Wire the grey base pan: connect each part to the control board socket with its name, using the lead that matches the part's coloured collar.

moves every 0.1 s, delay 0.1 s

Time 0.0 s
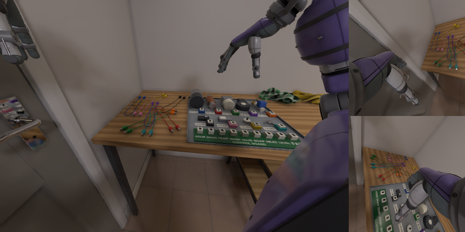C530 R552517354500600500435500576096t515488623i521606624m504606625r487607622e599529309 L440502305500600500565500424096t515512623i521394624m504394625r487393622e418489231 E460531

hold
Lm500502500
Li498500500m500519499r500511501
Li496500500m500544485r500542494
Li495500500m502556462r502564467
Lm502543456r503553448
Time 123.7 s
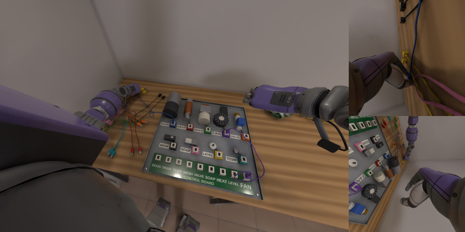C552 R569572323525567570406502533013t515527624i515567625m506544574r490540566e619519223 L428639416458564565416500446004t515467625i515439626m506457574r490460566e426583303 E528552

Lm500500497r500500497
Lm500500497r500500497
Lm500500497
Lm500500497r500500497
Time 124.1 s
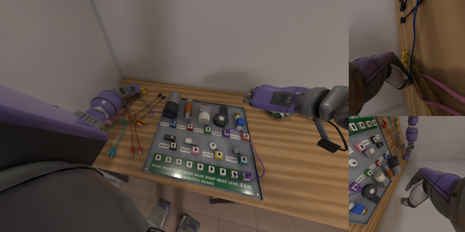C552 R569572323525567570406502533013t515527624i515567625m506544574r490540566e619519223 L428639416458564565416500446003t515465624i516439625m506457571r490460562e426583303 E528552

hold
Lm500500497r500499497
L501495500
L502488499
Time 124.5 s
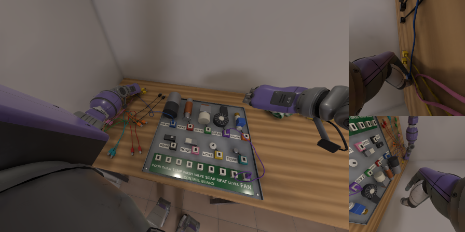C552 R569572323525567570406502533013t515527624i515567625m506544574r490540566e619519223 L428639416458564565416500446003t515465624i516439625m507456567r490459558e426583303 E528552

L504477496m500500497r500499498
L507470493
L513465487499499497500
L521464481496498492500m500499499r499499499
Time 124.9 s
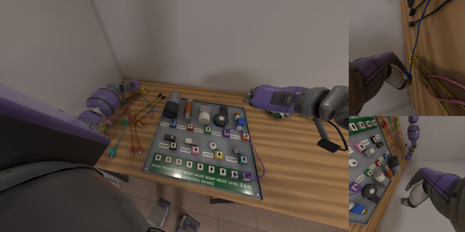C552 R569572323525567570406502533013t515527624i515567625m506544574r490540566e619519223 L430629414459564565416500446003t515465624i516439625m507456564r490458556e423584300 E528552

L529467474493496483500e499513482
L534471469490494476500e505514483
L537477466487492473500e509514486
L537479468486492472500e511512489
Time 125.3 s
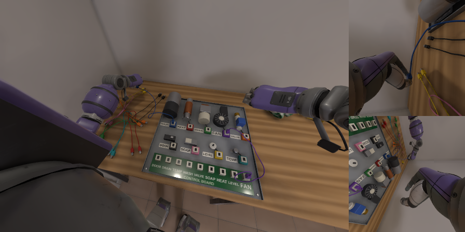C552 R569572323525567570406502533013t515527624i515567625m506544574r490540566e619520223 L443616402473580554422515439003t515465624i516439625m507455563r489457555e422589292 E528552

L537485468484492473500e514513492
L537486469483492473500
L537488469482491473500
L536489470481491474500
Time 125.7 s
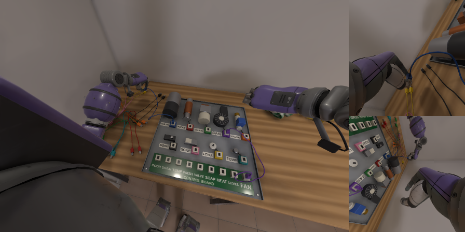C552 R569572323525567570406502533013t515527624i515567625m506544574r490540566e619519223 L459610387502595532439527425003t515465624i516439625m507455563r489457555e427594288 E528552

L533491472481491476500
L532492472480490476500t502489497
L530493474479490477500
L527495477479490479500e524508496
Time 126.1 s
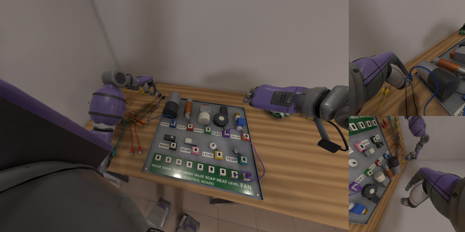C552 R569572323525567570406502533013t515527624i515567625m506544574r490540566e619519223 L474606374533594508460522411003t515465624i516439625m507455563r489457555e435598285 E528552

L522497481480491482500e523507497
L516499486483493485500
L510499492487495489500
L505499496490496492500
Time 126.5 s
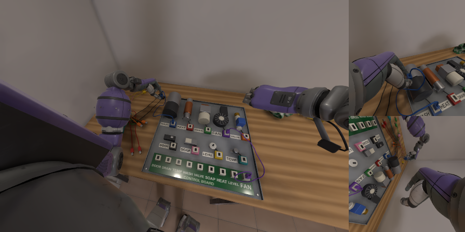C552 R569572323525567570406502533013t515527624i515567625m506544574r490540566e619519223 L483604366555583490475505403003t516465624i516439625m507455563r489457555e443601283 E528552

hold
hold
L500500500500500500500
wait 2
B498501501
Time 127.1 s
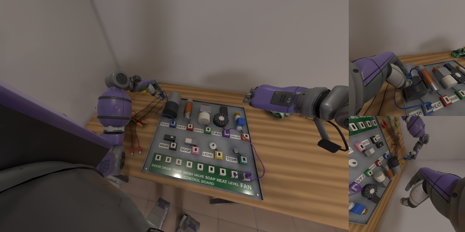C552 R569572323525567570406502533013t515527624i515567625m506544574r490540566e619519223 L484604365559579486477500403003t516465624i516439625m507455563r489457555e445601284 E528552

B488504501
B473509502
B459513503
B449516504
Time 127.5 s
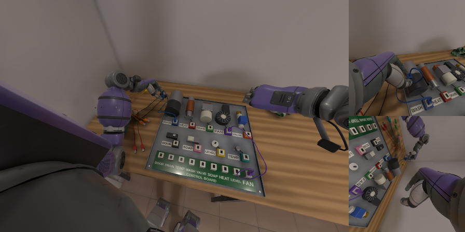C552 R569572323525567570405501533013t515527624i515567625m506544574r490540566e620519223 L484604365559579486477499403003t516465624i516439625m507455563r489457555e446601284 E528552

B445518504
B451517503
B461513502
B475508502
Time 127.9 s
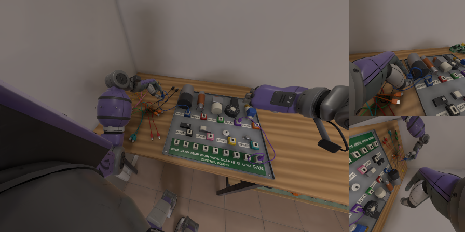C551 R569571323526567570406502533013t515527624i515567625m506544574r490540566e622519225 L484604366560579486477500403003t516465624i516439625m507455563r489457555e448601286 E528552

hold
hold
hold
hold
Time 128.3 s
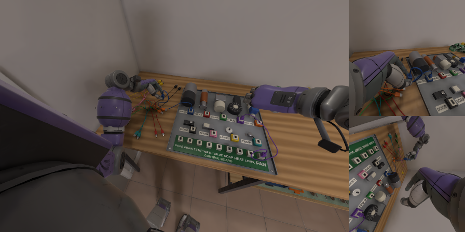C552 R569572323525567570406502533013t515527624i515567625m506544574r490540566e619519223 L484604365559579486477500403003t516465624i516439625m507455563r489457555e445601283 E528552

hold
hold
hold
hold
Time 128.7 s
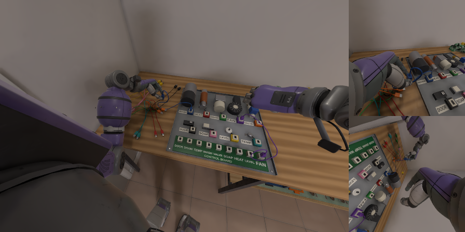C552 R569572323525567570406502533013t515527624i515567625m506544574r490540566e619519223 L484604366559579486477500403003t516465624i516439625m507455563r489457555e445601284 E528552

L501489499
L502476497
L507464494
L513460489
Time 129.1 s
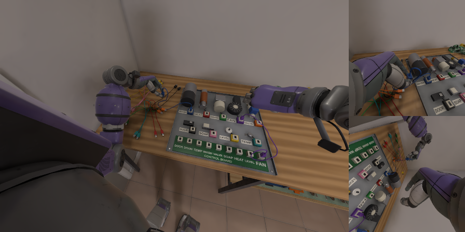C552 R569572323525567570406502533013t515527624i515567625m506544574r490540566e619519223 L485598365559579486478500403003t516465624i516439625m507455563r489457555e445601285 E528552

L523458480
L531461471
L539471464
L543483461e512504495
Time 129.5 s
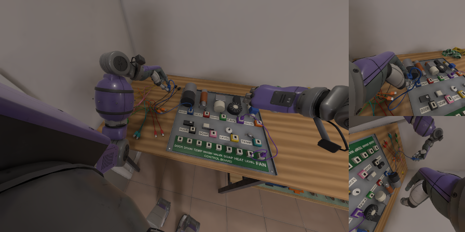C552 R569572323525567570406502533013t515527624i515567625m506544574r490540566e619519223 L495581355559579487478500402003t516465624i516439625m507455563r489457555e448599290 E528552

L544495461e508506489
L544503460e501506486
L544512460e501508480
L542519461e496508479
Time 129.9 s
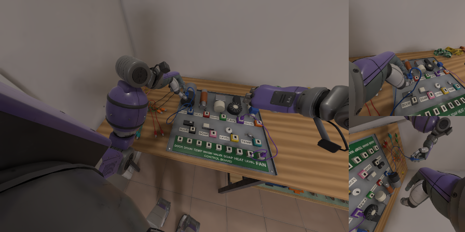C552 R569572323525567570406502533013t515527624i515567625m506544574r490540566e619519223 L513580339559580487478500402003t516465624i516439625m507455563r489457555e451601286 E528552

L541526462e497509474
L537532466e492507476
L535539469e492507471
L530545472e493507468
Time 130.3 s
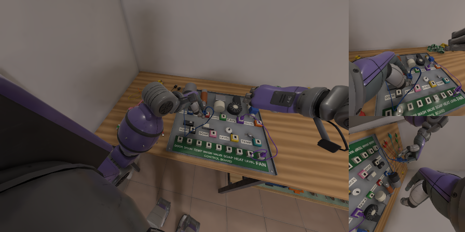C552 R569572323525567570406502533013t515527624i515567625m506544574r490540566e619519223 L530592324559579486478500403003t516465624i516439625m507455563r489457555e450604277 E528552

L525549477e488504472
L520552482e486502477
L513551488e488501480
L507544493
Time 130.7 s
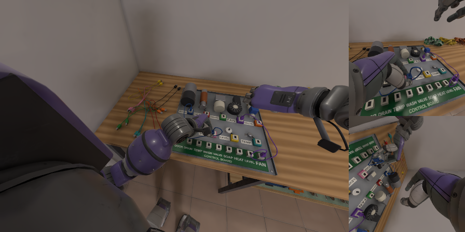C552 R569572323525567570406502533013t515527624i515567625m506544574r490540566e619519223 L540613314559579486477500403003t516465624i516439625m507455563r489457555e446606265 E528552

L503534497
L502525498t503489497
L500514500
hold
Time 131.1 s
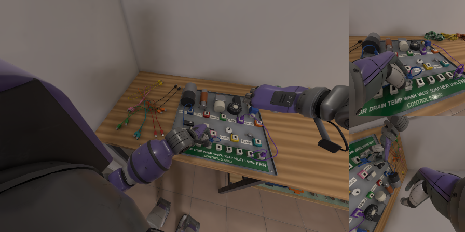C552 R569571323525567570406502533013t515527624i515567625m506544574r490540566e619519223 L542625313559579486477500403003t516465624i516439625m507455563r489457555e443606260 E528552

hold
L500500500
L500501500
L500504499503501500500t500489497
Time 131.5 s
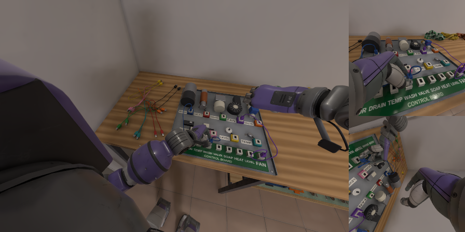C552 R569572323525567570406502533013t515527624i515567625m506544574r490540566e619519223 L541626313559579486477500403003t517465624i516439625m507455563r489457555e443606259 E528552

L499506499506502499500
L499506499505501499500
L499505499
L500504499
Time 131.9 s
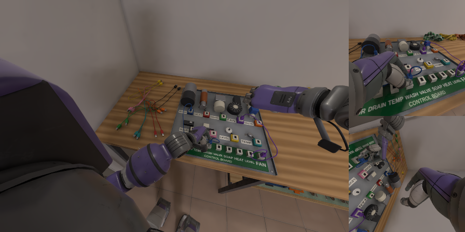C552 R569572323525567570406502533013t515527624i515567625m506544574r490540566e619519223 L541628313560579490476506403003t517465625i516439625m507455563r489457555e442606258 E528552

L500504500
hold
hold
hold
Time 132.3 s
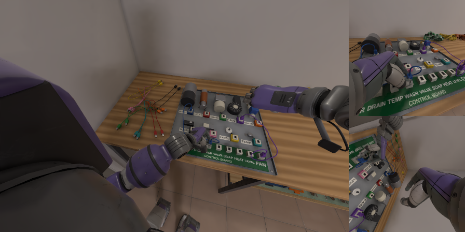C552 R569572323525567570406502533013t515527624i515567625m506544574r490540566e619519223 L541629312560579490476506403003t517465625i516439625m507455563r489457555e441606257 E528552

L501503501500506501500t500487495i502512496
L500504501500510501500t500485494i502514495
L499504501500505500500
L499504500500496500500i502515495
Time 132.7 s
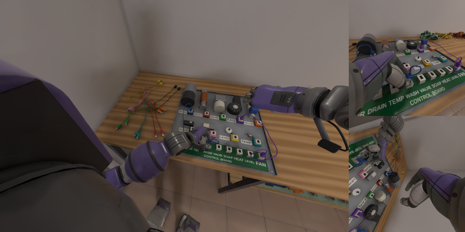C552 R569572323525567570406502533013t515527624i515567625m506544574r490540566e619519223 L541630313559580485468506405003t517465624i516439625m507455563r489457555e439605261 E528552

L500504498500488500500
L500504497500485501500e516503470
L499505498500491501500e506501487
L499506500500500501500
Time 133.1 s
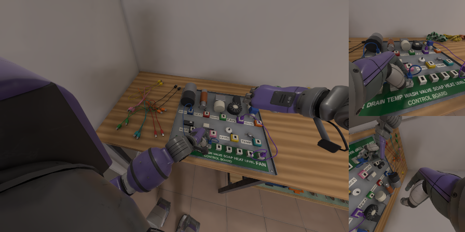C552 R569572323525567570406502533013t515527624i515567625m506544574r490540566e619520223 L541630313561579495483506402002t517464624i516439625m507455563r489457555e443606254 E528552

L499507500499505501500
L499506500499505501500
L499506500
L499506500500501501500t499487496
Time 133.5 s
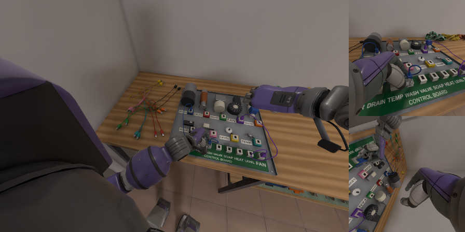C552 R569572323525567570406502533013t515527624i515567625m506544574r490540566e619519223 L541631312560579491478506403002t517464623i516439625m507455563r489457555e441606257 E528552

hold
hold
L501503500t498484494i502519493r500500501
L502500500t499485495i502517494
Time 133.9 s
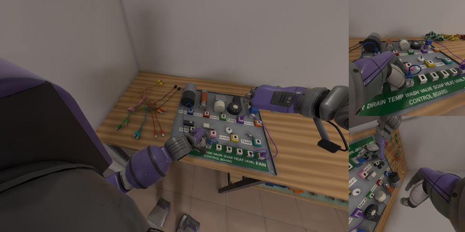C552 R569572323525567570406502533013t515527624i515567625m506544574r490540566e619519223 L541631313560579491478506403002t518464624i516439625m507455563r489457555e440606257 E528552

Lt500495498i501506498r501500500
Lt501501500i501499500r500500499
Lt501501500i501498500
Lt500502500i500498500
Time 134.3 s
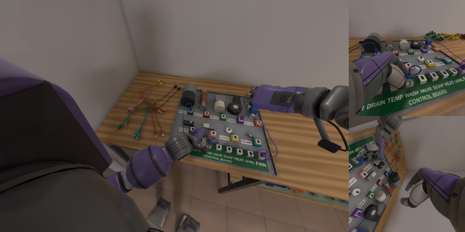C552 R569572323525567570406502533013t515527624i515567625m506544574r490540566e619519223 L541630312560580491478506403004t517466624i516438625m507455563r490457555e441606257 E528552

hold
L500498500t500501500i500499500
L501491501500501500500
L501485501500502500500t499502500i499500500m500501504r500502504
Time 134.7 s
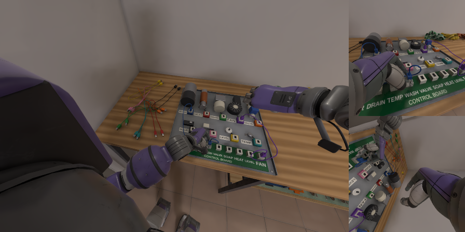C552 R569572323525567570406502533013t515527624i515567625m506544574r490540566e619519223 L541630312560580491478506403007t517467624i516436625m507455563r489457555e441606257 E528552

L500487501i499500500m500500506r500501505
L500491500m500500506r501501505
L500495500t499502501m500500502r501501506
Lm500500502
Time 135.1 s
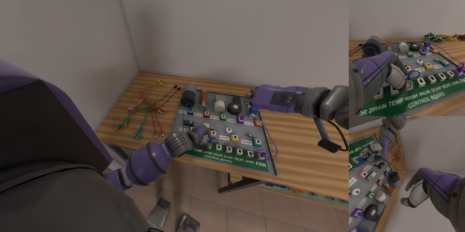C552 R569572323525567570406502533013t515527624i515567625m506544574r490540566e619519223 L541625313559580490476506403009t516469624i516436625m507456569r490459560e441606259 E528552

Lm500500502r500501505
Lt499498500i500503500m499500505
Lt499494500i500505500
Li500505500
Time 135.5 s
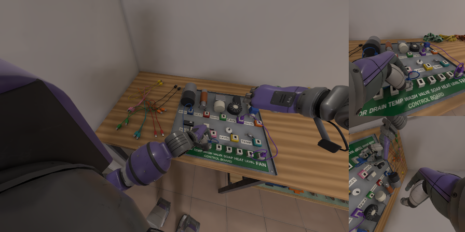C552 R569572323525567570406502533013t515527624i515567625m506544574r490540566e619519223 L541625313559580490476506403008t515470625i516437626m506456572r490460566e441606260 E528552

Lt500495500i501505500
Lt500497499i500503499
Lt501490496i502511496m500500499r500500499
Lt500498499i500503499m500500501r500500501
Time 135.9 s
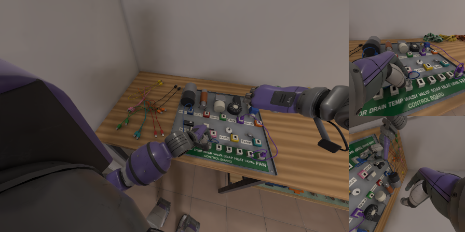C552 R569572323525567570406502533013t515527624i515567625m506544574r490540566e619519223 L541625313559580490476506403000t515463624i516443625m506456574r490460566e441606260 E528552

Lt501490497i502510497m500500499r500500499
Lt502482493i503518493m500500497r500500497
Lt503477491i504522490r500500497
L500501500t502481492i503518491m500500497r500500497
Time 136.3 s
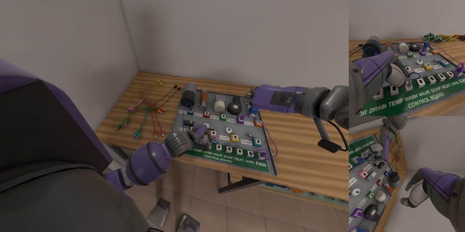C552 R569572323525567570406502533013t515527624i515567625m506544574r490540566e619519223 L541625313559580490476506403000t516461623i517446625m506456572r490460564e441606260 E528552

L500504500t501486495i502513495m500500497r500500497
L499507499t501492497i502508497
L499510498t501495499i501505499m500500497r500499498
L499513498t500494498i500506498
